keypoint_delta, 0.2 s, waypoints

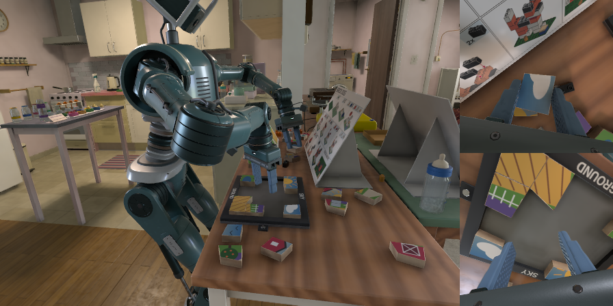R 86 332 700, 11 99 7, -50 -1 86, 59. L 251 326 1050, 19 93 -31, -87 1 -50, 42. Base. Camera 405, -2 32 95, 100 5 0

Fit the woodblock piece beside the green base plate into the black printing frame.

R491501465513498515493498501 L489501440493499502491498486 B500500500
